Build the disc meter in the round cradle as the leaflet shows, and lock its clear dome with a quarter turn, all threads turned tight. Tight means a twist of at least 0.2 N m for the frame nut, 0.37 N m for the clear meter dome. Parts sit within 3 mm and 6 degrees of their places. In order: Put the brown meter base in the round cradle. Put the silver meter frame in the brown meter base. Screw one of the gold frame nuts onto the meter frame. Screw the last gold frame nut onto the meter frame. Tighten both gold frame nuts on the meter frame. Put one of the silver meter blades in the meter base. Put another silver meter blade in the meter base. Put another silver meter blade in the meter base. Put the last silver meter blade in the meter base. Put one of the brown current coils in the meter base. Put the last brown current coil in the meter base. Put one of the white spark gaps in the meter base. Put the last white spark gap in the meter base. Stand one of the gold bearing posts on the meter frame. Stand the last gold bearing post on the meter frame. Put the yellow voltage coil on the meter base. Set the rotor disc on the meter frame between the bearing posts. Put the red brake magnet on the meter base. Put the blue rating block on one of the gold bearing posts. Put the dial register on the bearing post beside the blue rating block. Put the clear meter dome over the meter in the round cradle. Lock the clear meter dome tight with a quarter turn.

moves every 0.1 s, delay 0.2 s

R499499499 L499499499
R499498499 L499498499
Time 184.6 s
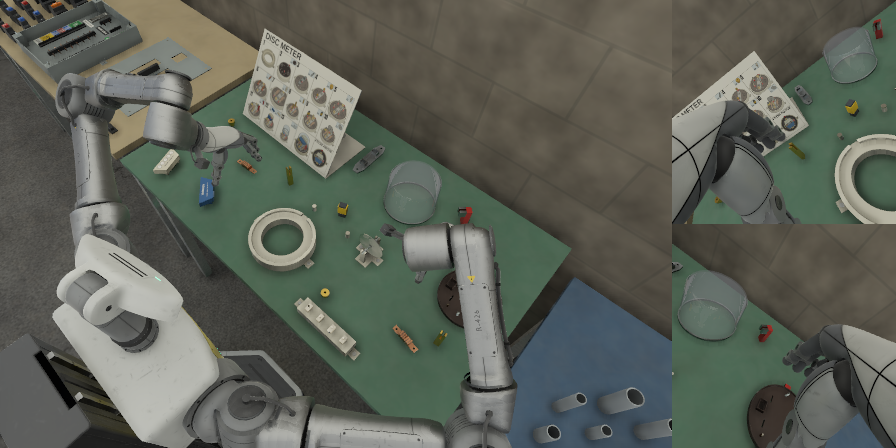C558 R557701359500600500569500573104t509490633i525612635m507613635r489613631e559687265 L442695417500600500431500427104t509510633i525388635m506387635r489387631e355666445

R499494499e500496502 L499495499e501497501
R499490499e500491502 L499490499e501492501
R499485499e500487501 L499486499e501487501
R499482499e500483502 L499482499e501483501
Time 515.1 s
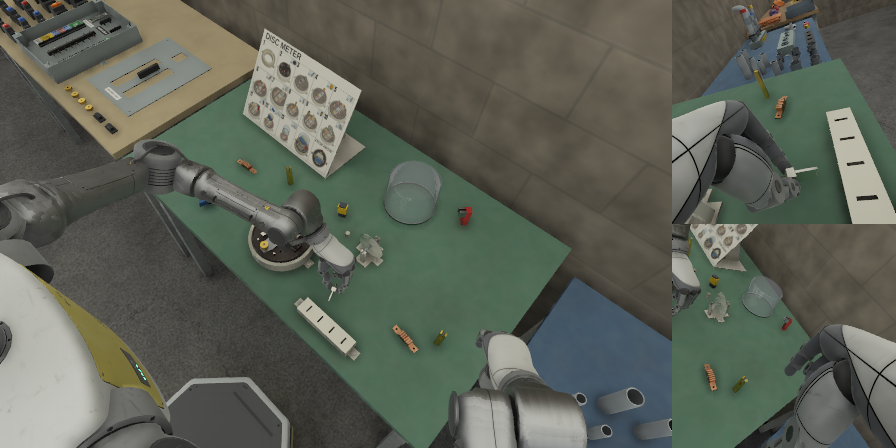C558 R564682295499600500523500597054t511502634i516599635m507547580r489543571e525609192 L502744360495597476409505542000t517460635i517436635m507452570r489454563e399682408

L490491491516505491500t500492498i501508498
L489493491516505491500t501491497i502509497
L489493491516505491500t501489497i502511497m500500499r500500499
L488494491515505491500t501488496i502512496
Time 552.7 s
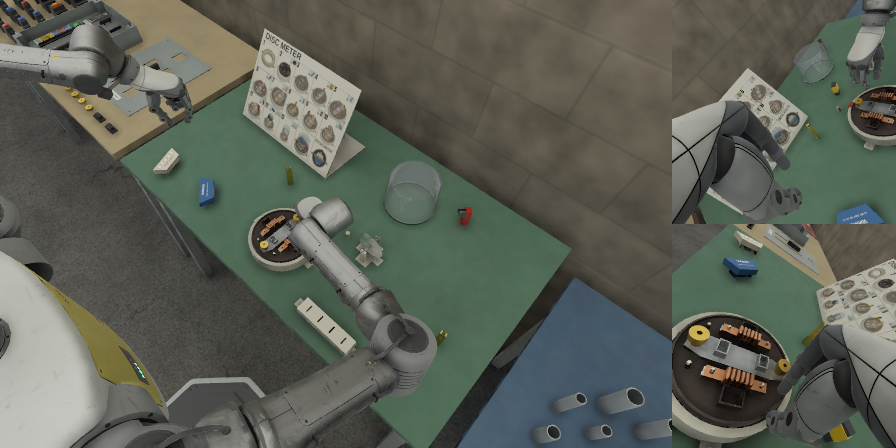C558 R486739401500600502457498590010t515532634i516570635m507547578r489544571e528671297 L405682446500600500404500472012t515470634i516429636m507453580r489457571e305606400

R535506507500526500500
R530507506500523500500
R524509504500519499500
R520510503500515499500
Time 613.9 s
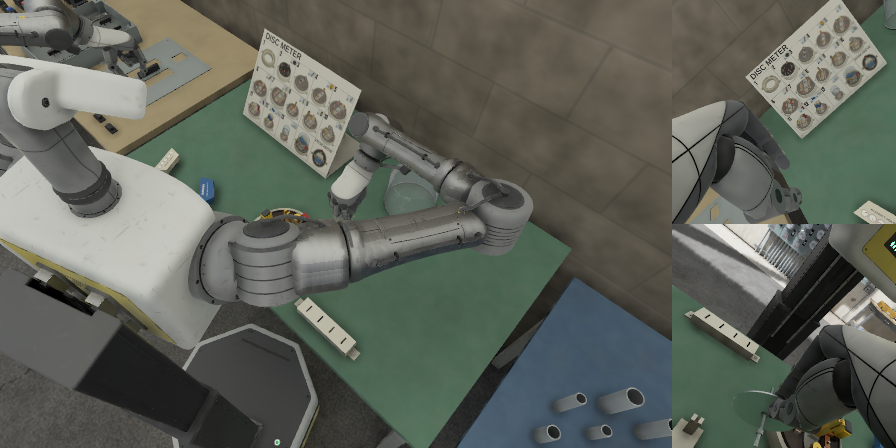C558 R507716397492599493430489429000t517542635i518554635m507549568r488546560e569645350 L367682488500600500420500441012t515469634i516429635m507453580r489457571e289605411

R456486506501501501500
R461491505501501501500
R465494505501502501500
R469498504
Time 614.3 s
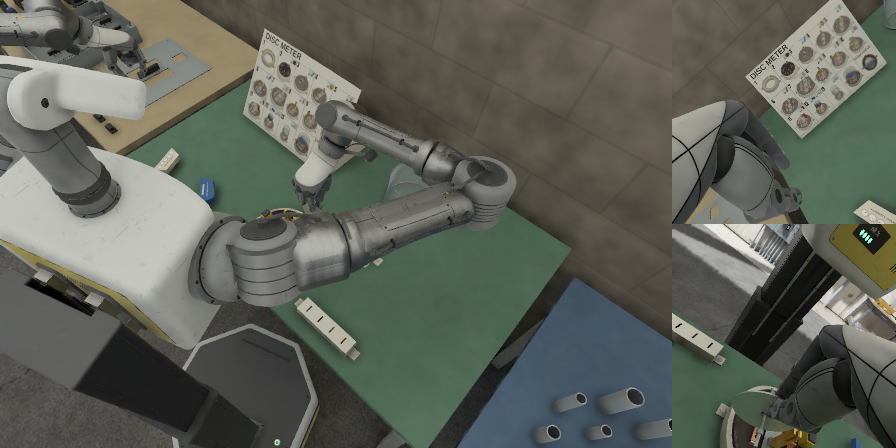C558 R486709400492600494429491430000t517542635i518554635m507549568r488546560e564645362 L366682488500600500420500441012t515469634i516429635m507453580r489457571e289606411

R473501503501501501500
R477505502
R481509502501501500500
R485514501
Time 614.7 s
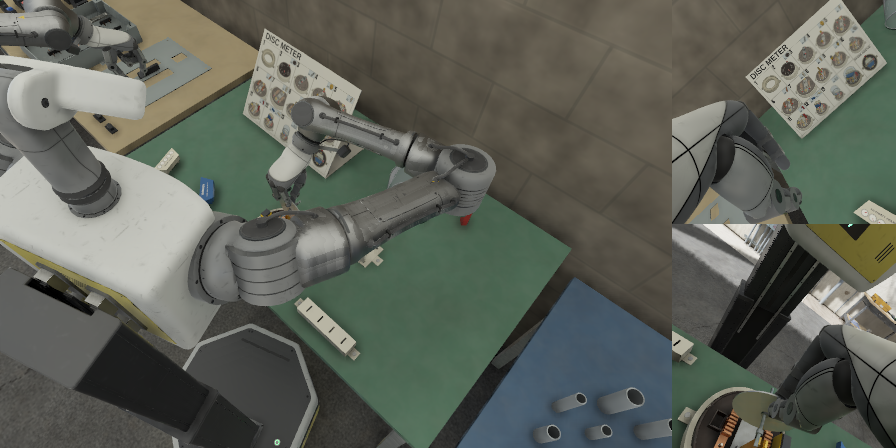C558 R472708402492600495428491432000t517542635i518554635m507549568r488546560e559648371 L366682488500600500420500441012t515469634i516429635m507453580r489457571e289606411

R489517500e493510507
R494517500
R497515499
R499509499
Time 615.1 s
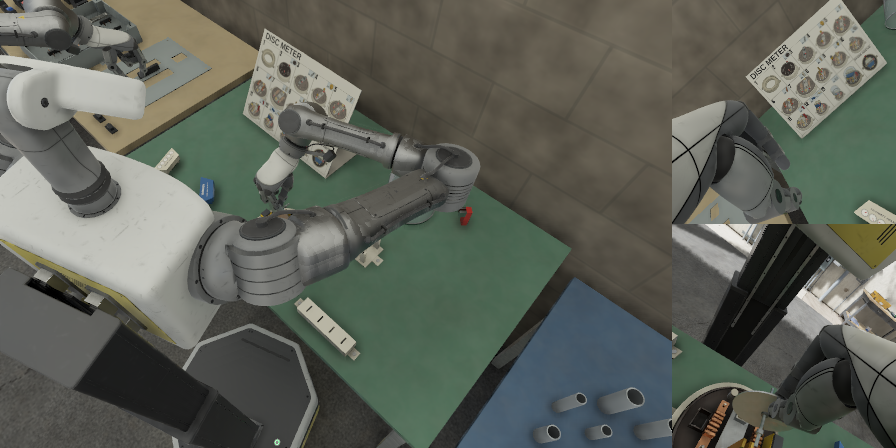C558 R465713404492600496427491432000t517542635i518554635m507549568r488546560e555652375 L366682488500600500420500441012t515469634i516429635m507453580r489457571e289605411

hold
hold
hold
R501501498
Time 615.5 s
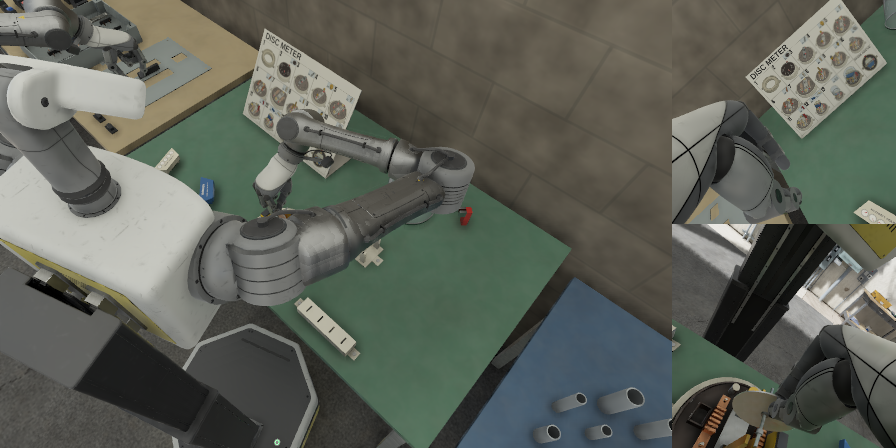C558 R464718404492600496427491432000t517542635i518554635m507549568r488546560e554655376 L366682488500600500420500441012t515469634i516429635m507453580r489457571e289605411

R501502498500501499500
R500504498
R500504498500500499500
R501504499
R501504499
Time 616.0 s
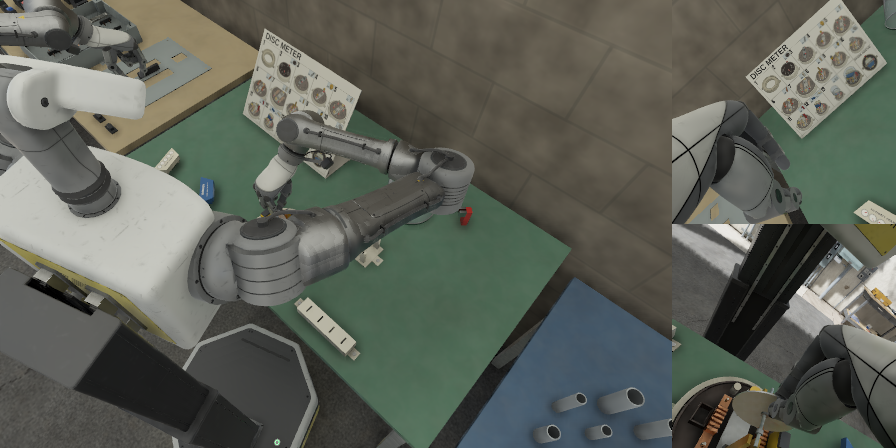C558 R464719404493600496426492433000t517542635i518554635m507549568r488546560e553655376 L366682488500600500420500441012t515469634i516429635m507453580r489457571e289605411

R500505498
R500505498
R500504499
R501504499
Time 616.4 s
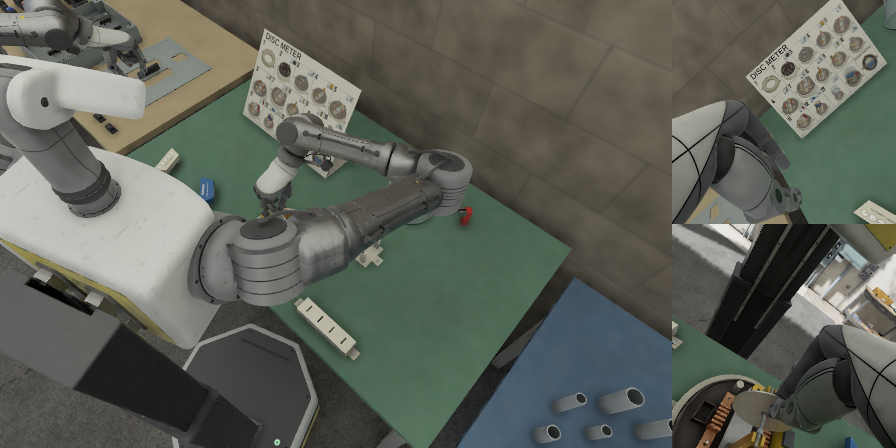C558 R464721403494600496426492433000t517542635i518554635m507549568r488546560e553657376 L366682488500600500420500441012t515469634i516429635m507453580r489457571e289605411

R501505498
R501505498t503514495i501494498
R500505499
R500505499
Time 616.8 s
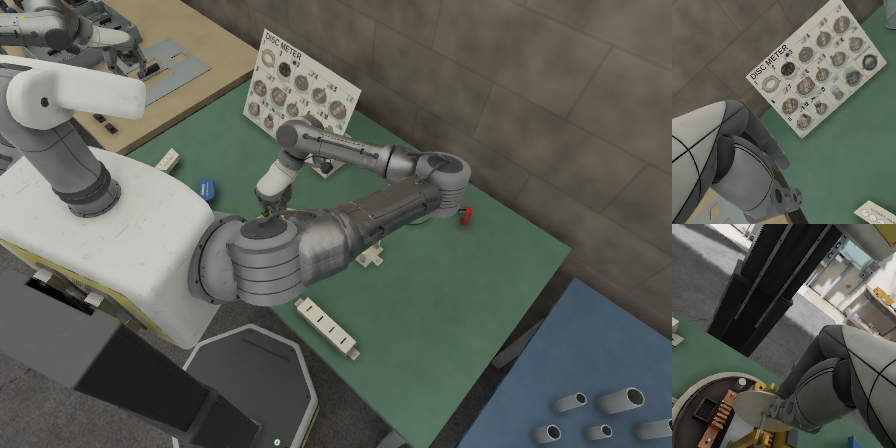C558 R464723404494600496426492433000t517542635i518554635m507549568r488546560e553658376 L366682488500600500420500441012t515469634i516429635m507453580r489457571e289605411

R501504498
R501504498
R501504499
R500504499
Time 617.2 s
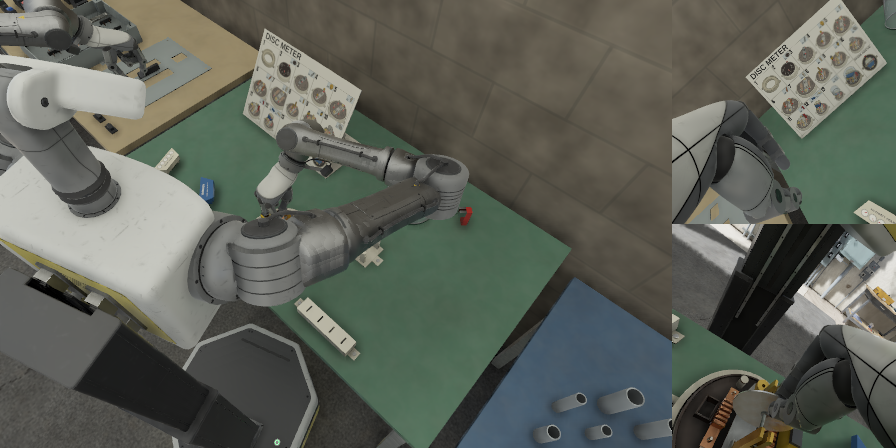C558 R464726403494600495426492433000t517542634i518555635m507549568r488546560e552660375 L366682488500600500420500441012t515469634i516429635m507453580r489457571e289605411

R500503499
hold
hold
R501500498t502510496i501495498
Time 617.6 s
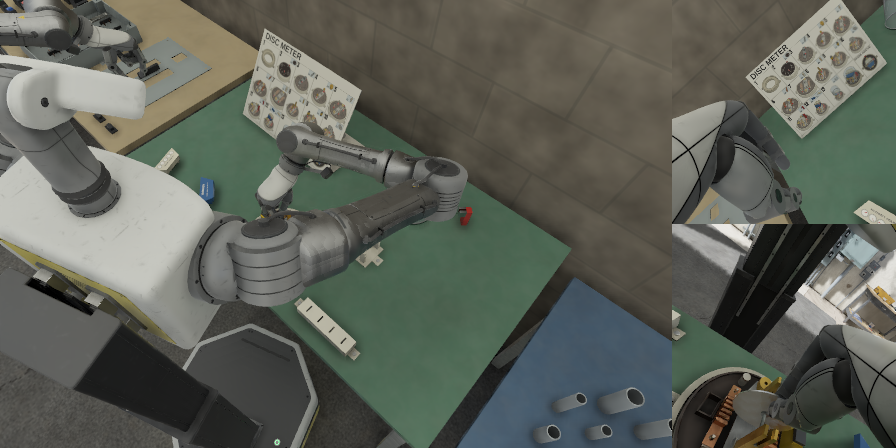C558 R464728404494600496426492433000t517542634i518555635m507549568r488546560e552661375 L366682488500600500420500441012t515469634i516429635m507453580r489457571e289605411

Rt501503499i500498500
Rt500499500i500501500
hold
Ri500502501
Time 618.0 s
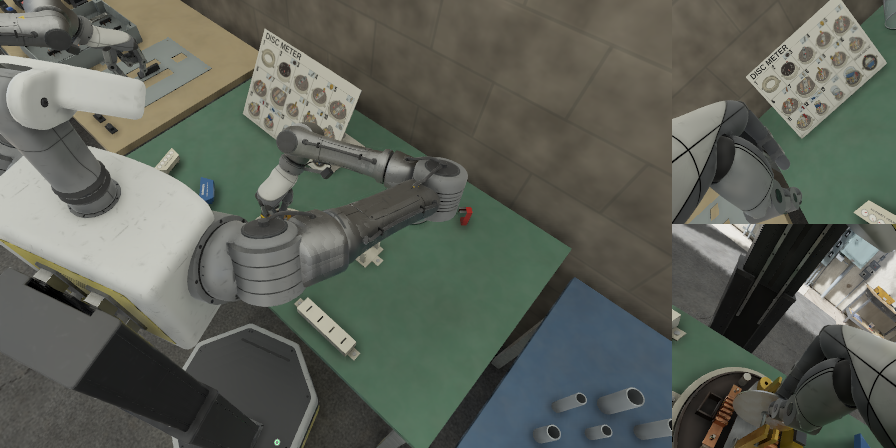C558 R464728404494600496426492433000t517542634i518555635m507549568r488546560e552661375 L366682488500600500420500441012t515469634i516429635m507453580r489457571e289605411

Rt500500499
Rt500498499i499505501
Rt499494500i498510501m500499503r500499503
Rt499492500i498517500m500498507r500499505
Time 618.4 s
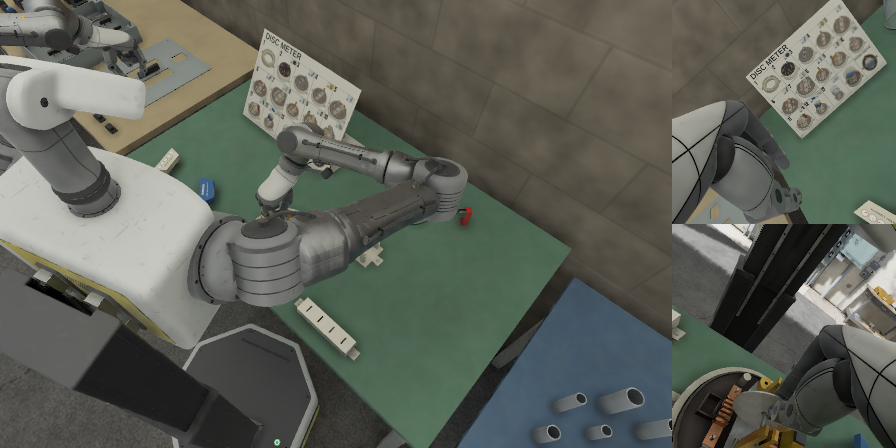C558 R464728404494600496426492433000t517540634i518555636m507549568r488546560e552661375 L366682488500600500420500441012t515469634i516429635m507453580r489457571e289605411

Rt499495500i498512500m500498508r500499507
Rt500499500i500503498m500498505r501499506
Rt500502500m500499504r501499505
Ri500498500m500500502r501499504
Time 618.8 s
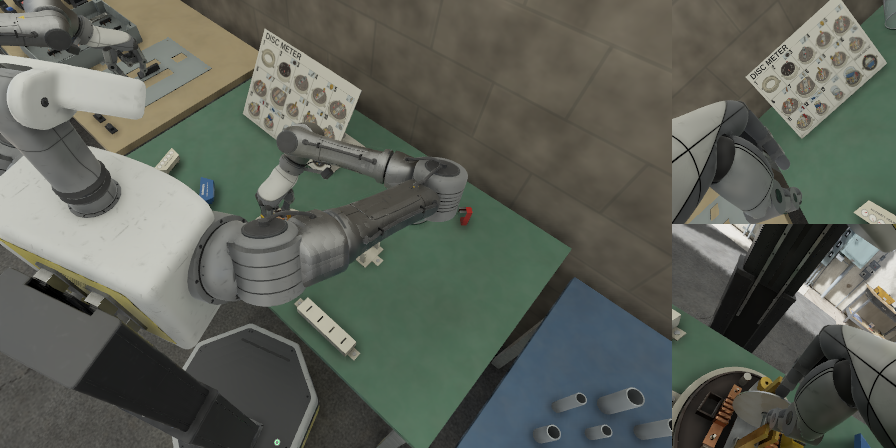C558 R464728404494600496426492433008t516533634i516567636m507547574r488545565e552661375 L366682488500600500420500441012t515469634i516429635m507453580r489457571e289605411

Rt500502500i500499500m500500502r500499503
Rt500502500m500501502
hold
R500498499
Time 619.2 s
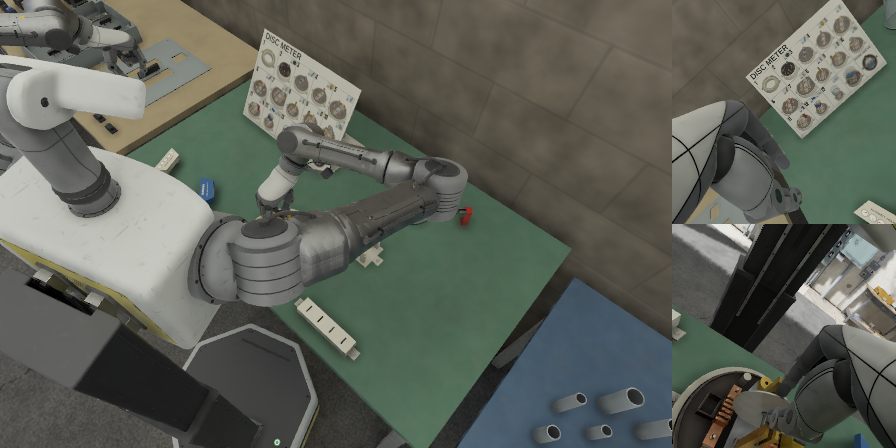C558 R464728404494600496426492433005t516535634i517565636m507546578r489544571e552661375 L366682488500600500420500441012t515469634i516429635m507453580r489457571e289605411

R500491499
R501483498t500498500i500502500
R506481499t499494500i499506500m500500501
R513485500500502500500t499492500i500508500
R524491501500505500500i499506500e513488486
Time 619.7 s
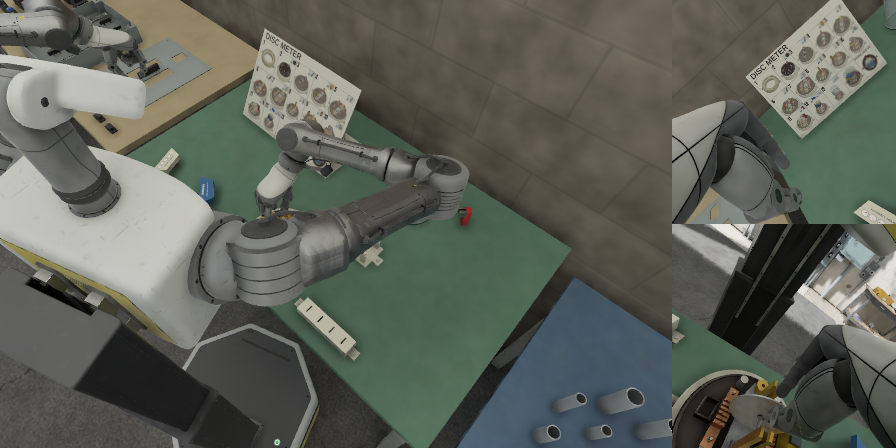C558 R464724403494600496426492433004t516536634i517565635m507547580r489543571e553659375 L366682488500600500420500441012t515469634i516429635m507453580r489457571e289605411

R535494503500509500500i500503500e519485477
R545496504500517500500
R551498504500524499500
R554498504500527499500
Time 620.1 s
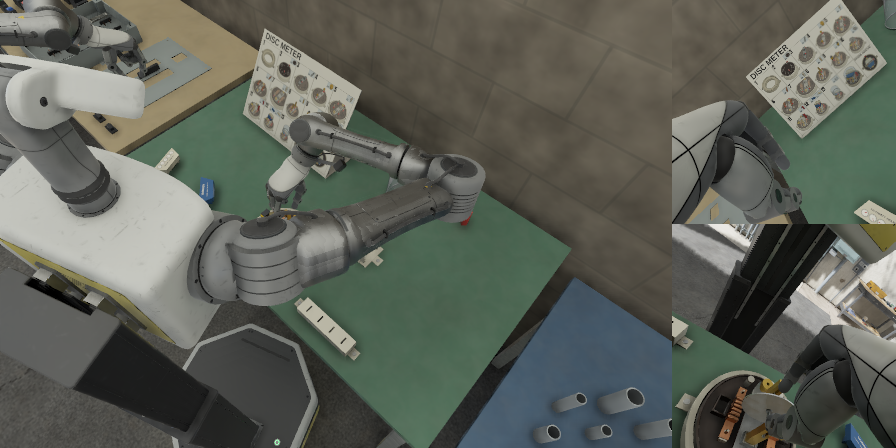C558 R474720405493600496422493438015t515528634i516573635m507547581r489543571e559653369 L366682488500600500420500441012t515469634i516429635m507453580r489457571e289605411

R554499505500527499500
R554499506501528499500
R553500505501528499500e512483460
R553500505500527498500
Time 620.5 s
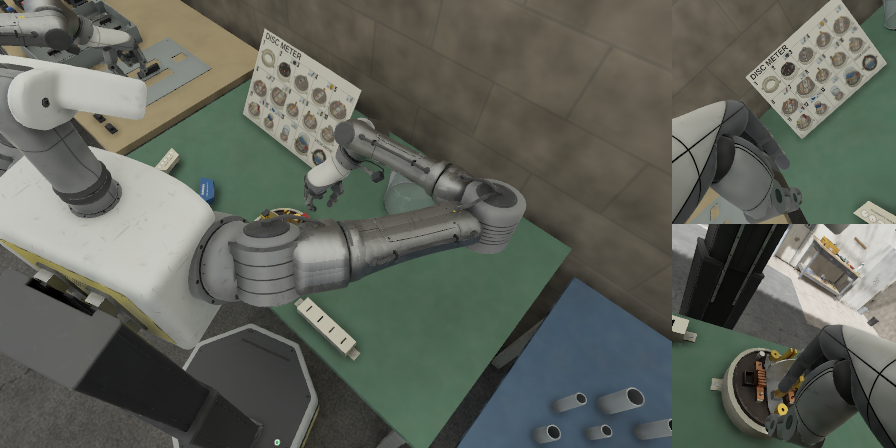C558 R497719407493600499404493472016t515528634i517573635m507547581r489543571e569647348 L367682487500600500420500441012t515469634i516429635m507453580r489457571e289605411

R553500505500527498500
R553499505500528499500
R553500505500528499500
R553500505500527498500
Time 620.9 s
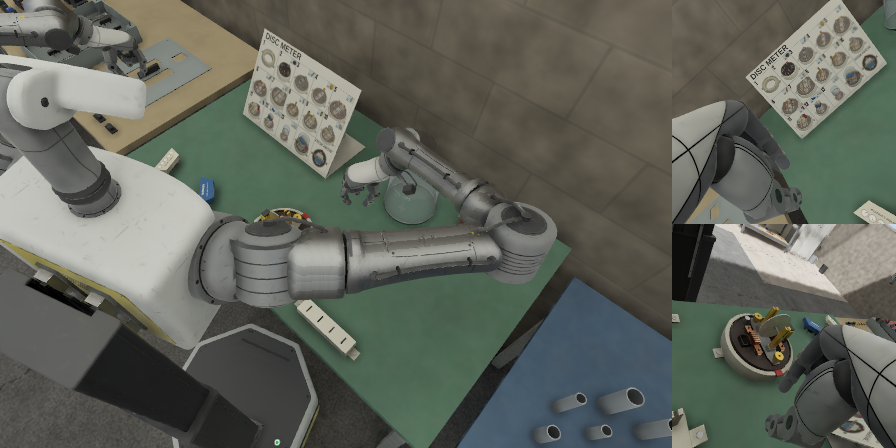C558 R520719410495600501401495513016t515528634i517573635m507547581r489543571e573641332 L366682488500600500420500441012t515469634i516429635m507453580r489457571e289605411

R553500505500527498500e501489483
R552499506500528499500e501488485
R552499506500528499500
R553500505500527499500
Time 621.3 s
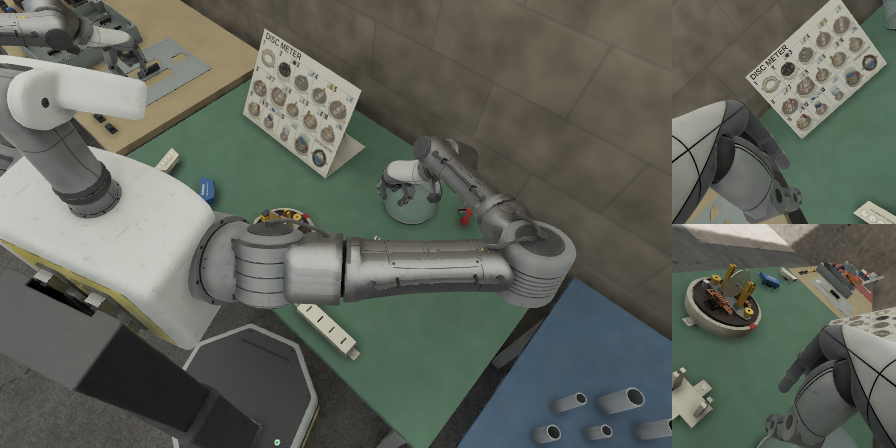C558 R543719413497600502415497552016t515528634i517573635m507547581r489543571e574636321 L367682487500600500420500441012t515469634i516429635m507453580r489457571e289605411

R553500505500527498500
R552501506500528498500
R551504506499528499500
R548508506499526499500e501502507
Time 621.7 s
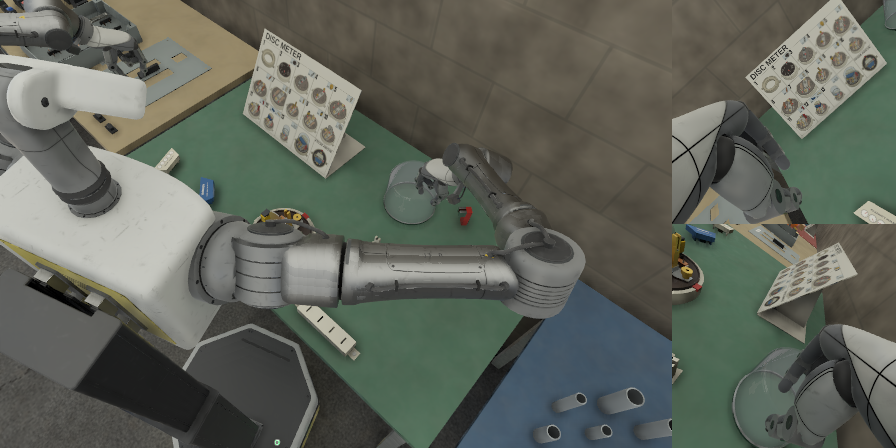C558 R566719416499600502443498582016t515528634i517573635m507547581r489543571e574633317 L367682488500600500420500441012t515469634i516429635m507453580r489457571e289605411

R545511506500525499500e501502510
R538515505500522499500e500507511
R531519504500518499500
R522522503500513498500
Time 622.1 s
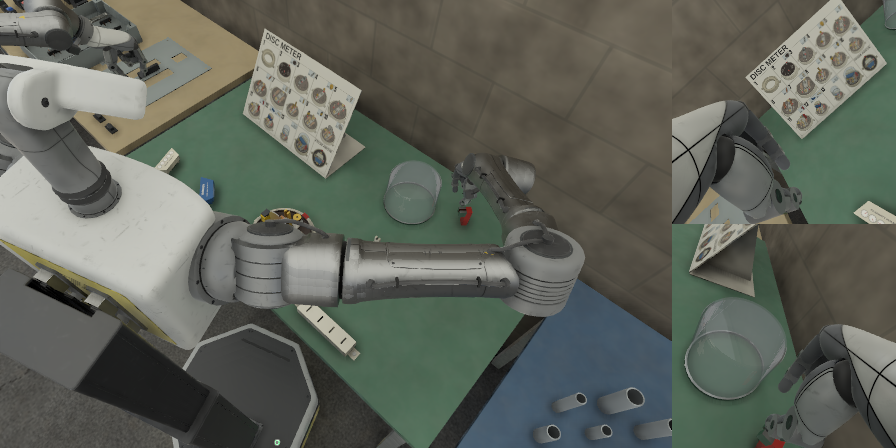C558 R588723418499600501480499598016t515528634i517573635m507547581r489543571e574633318 L367682487500600500420500441012t515469634i516429635m507453580r489457571e289605411

R515524502500509499500
R508523501500505499500
R502518501500502499500
R500510500
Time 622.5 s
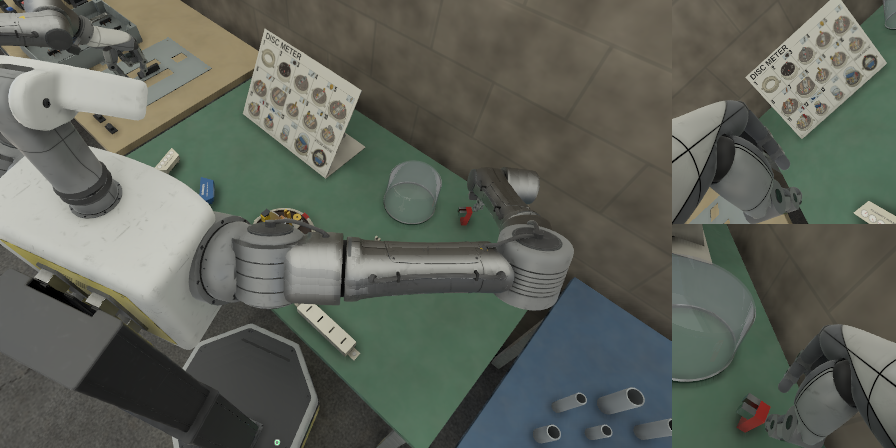C558 R599732420500600500501500600016t515528634i517573635m507547581r489543571e574638322 L367682487500600500420500441012t515469634i516429635m507453580r489457571e289605411

hold
hold
hold
hold
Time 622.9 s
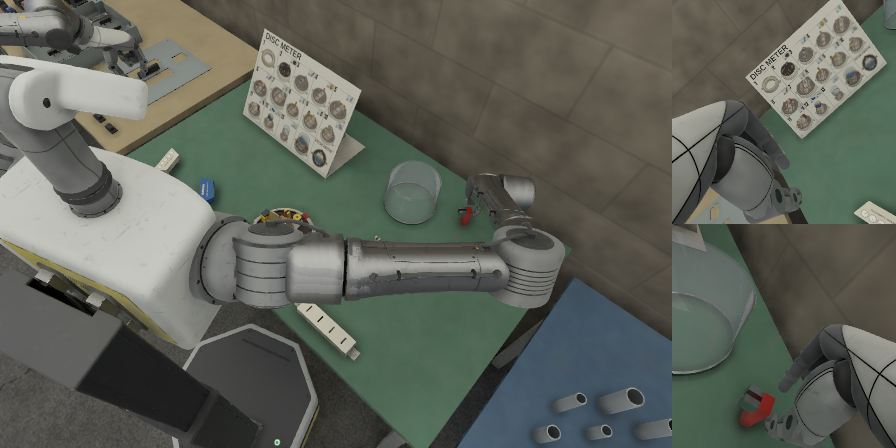C558 R600737420500600500503500600016t515528634i517573635m507547581r489543571e574642324 L367682488500600500420500441012t515469634i516429635m507453580r489457571e289605411

hold
R498499500
hold
hold
hold
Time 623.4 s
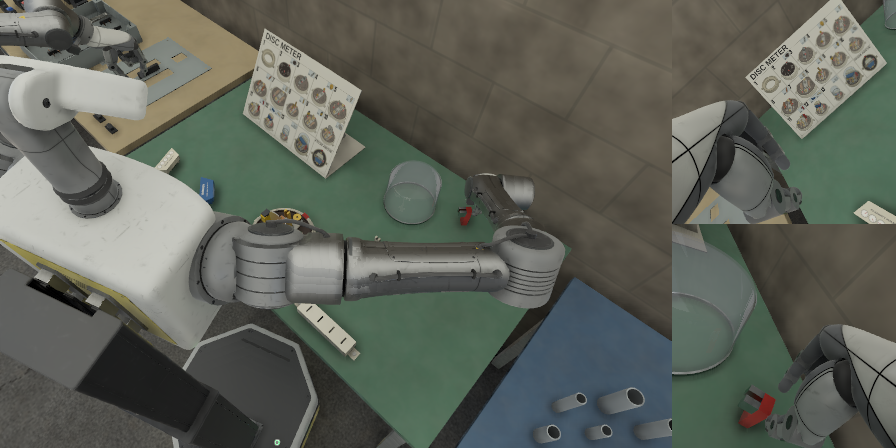C558 R600737420500600500503500600016t515528634i517573635m507547581r489543571e574642324 L367682488500600500420500441012t515469634i516429635m507453580r489457571e289605411

R496505499
R494511499
R495513499
R497512499t500502500i499499500
R498507499t501505500i500495500
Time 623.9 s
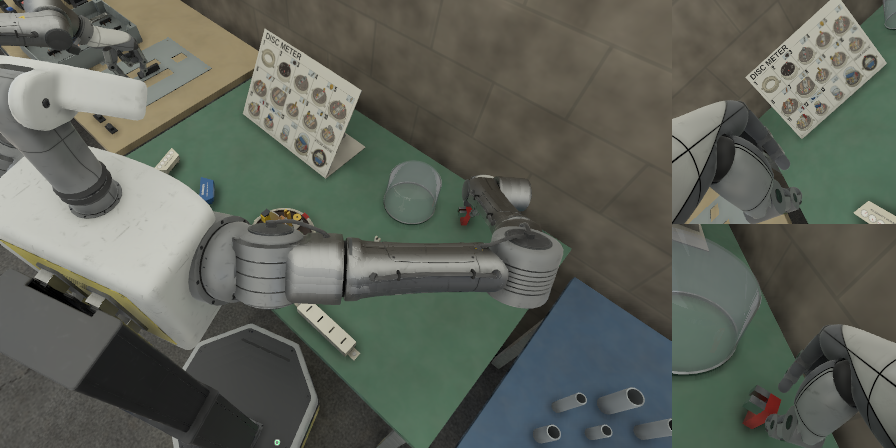C558 R599739420500600500503500600016t515528634i517573635m507547581r489543571e574643324 L367682487500600500420500441012t515469634i516429635m507453580r489457571e289605411

R500502499
R500500499t501504500i501495500
Rt500503500i500497500
R499500499t499500500
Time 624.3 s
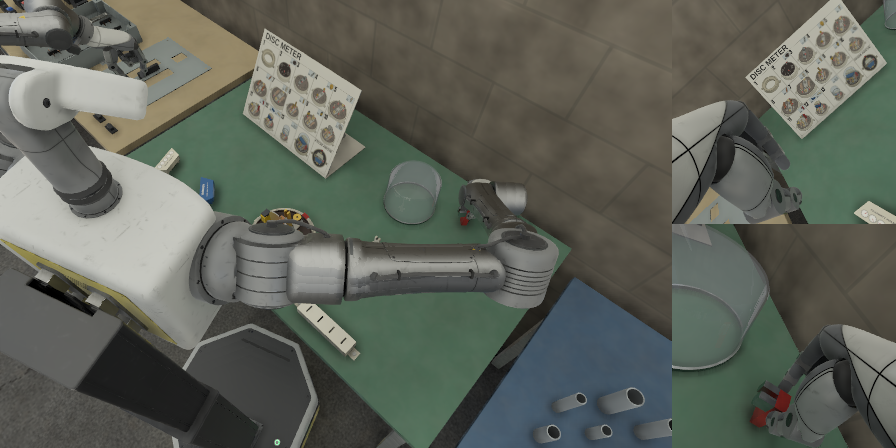C558 R598743420500600500503500600010t516532634i516569636m507547580r489543571e573645325 L367682488500600500420500441012t515469634i516429635m507453580r489457571e289605411

Rt500506498i501492497m500500498r500500499
Rt501512496i502486495m500500496r500500497
R500498499t502517495i503483494
R499492499t501517495i502485495m500500496r500500497
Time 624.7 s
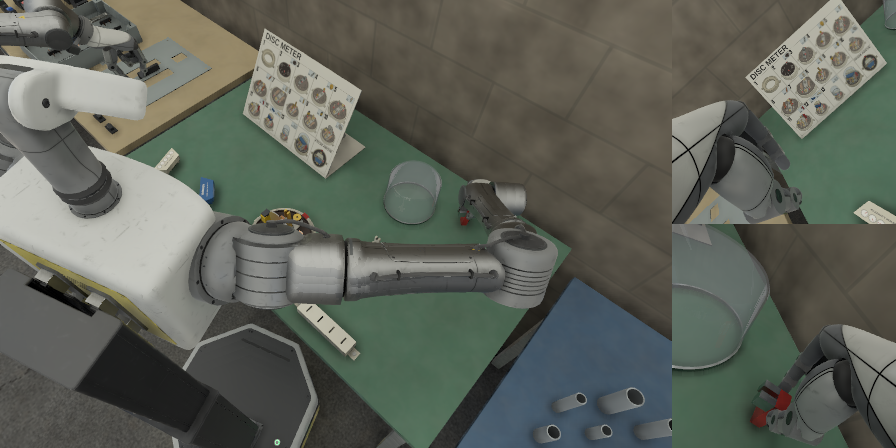C558 R598743420500600500503500600009t516533634i517568636m507547580r489543571e573646325 L367682487500600500420500441012t515469634i516429635m507453580r489457571e289605411

R499486499t501516495m500500497r500500497
R499488499t501516495m500500497r500500497
R499494500t501516495m500500497r500500497
Rt501516495m500500497r500501497
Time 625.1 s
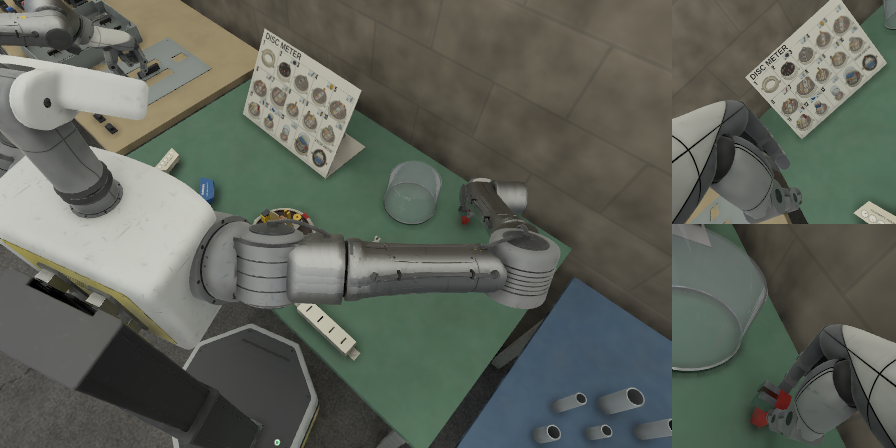C558 R598741420501600500503500600007t516534634i517566635m507547575r489544567e573644324 L367682488500600500420500441012t515469634i516429635m507453580r489457571e289605411

R499498500t501516495m500500497r500501497
R499497499t501516495m500500497r500501497
R499488498t501516495m500500497
R499477498t501516495m500501497r500501498
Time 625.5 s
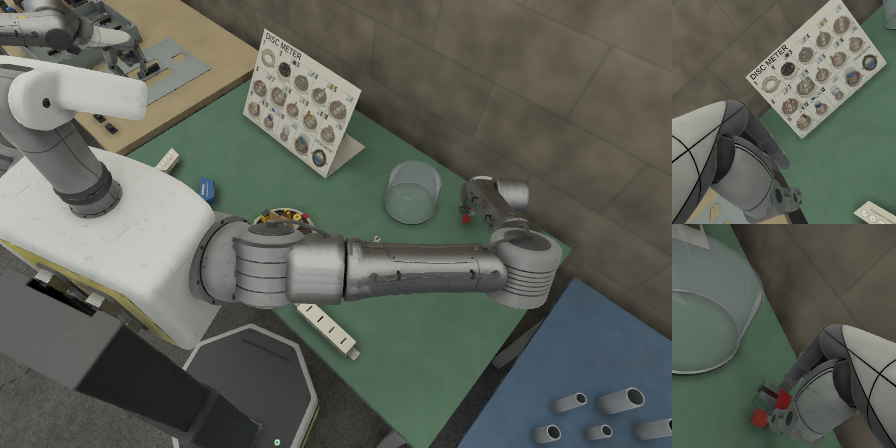C558 R598740420500600500503500600007t516534634i517566635m507547572r489544563e574644324 L367682488500600500420500441012t515469634i516429635m507453580r489457571e289605411

R499466499t501516495e502480497
R498459499t501516495r500502499
R499459499t501516495
R499464499t501516495
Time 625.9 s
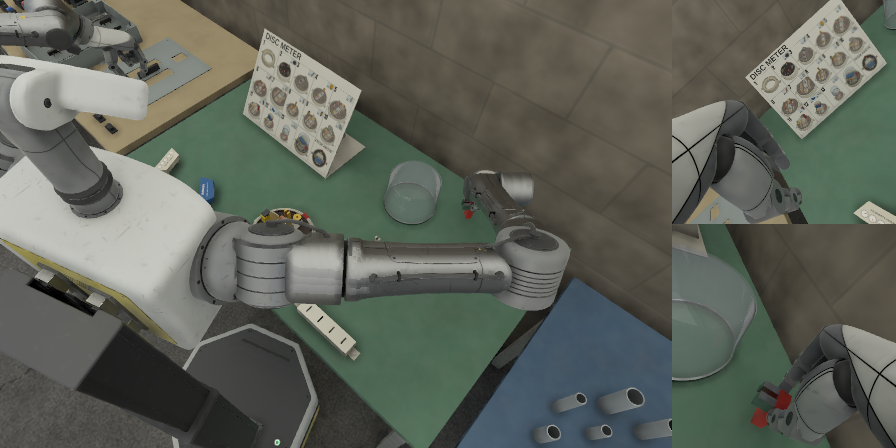C558 R598732420501600500503500600008t516534634i517566635m507548568r489545561e574638322 L367682487500600500420500441012t515469634i516429635m507453580r489457571e289606411

R499472500t501516495
R499480499t501516495
R500489499t501516495
R499495499t501516495
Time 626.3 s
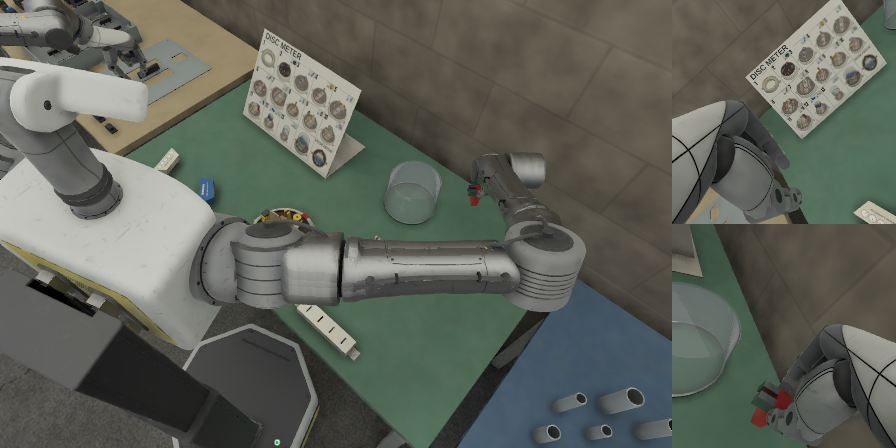C558 R598717420501600500503500600008t516534634i517566635m507548568r489547560e574630318 L367682487500600500420500441012t515469634i516429635m507453580r489457571e289606411

Rt501516495
Rt501516495
Rt501516495
Rt501516495 B498504498
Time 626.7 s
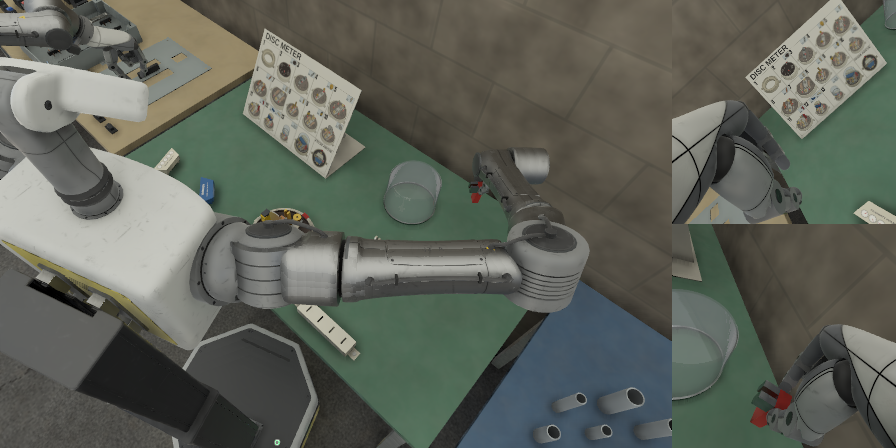C558 R598714420500600500503500600008t516534634i517566635m507548568r489547560e574629318 L367682488500600500420500441012t515469634i516429635m507453580r489457571e289606411

Rt501516495 B495512495
Rt501516495 B491520491
Rt501516495 B488528487
Rt501516495 B484536483
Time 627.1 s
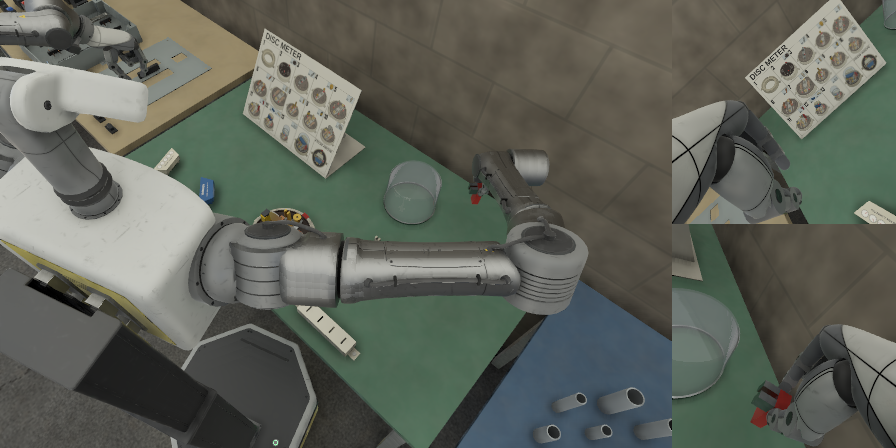C558 R598715419500600500503500600008t516534634i517566635m507548568r489547560e572629317 L367682488499600500419499441012t515469634i516429635m507453580r489457571e287606412

Rt501516495 B482543479
Rt501516495 B480549477
Rt501516495 B478554474
Rt501516495 B476559472
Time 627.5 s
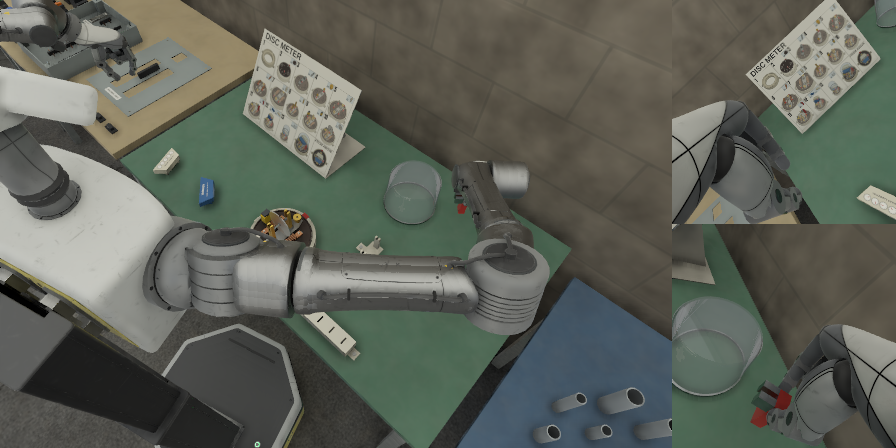C558 R585714410500600500508500600008t516534634i517566635m507548568r489547560e555629309 L358682490500600500416500445012t515469634i516429635m507453580r489457571e275606418

Rt501516495 B475562470
Rt501516495 B474564470
Rt501516495 B473565469
Rt501516495 B473564469
